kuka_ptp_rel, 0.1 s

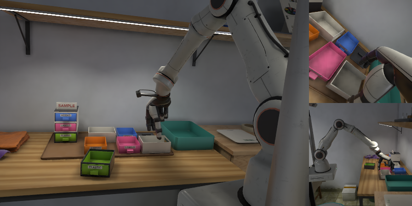R joints -2 31 100 -47 21 40, 741 -11 98, -3 -12 -99, 99 -15 -1, 114, tips 21 -1 177, 34 134 179, 9 134 178, -14 57 94, -30 55 84. Torso joints 507. Base. Camera -260 461 421, 90 -41 -17, -40 -91 7

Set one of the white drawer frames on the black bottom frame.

GRIP(114.1)
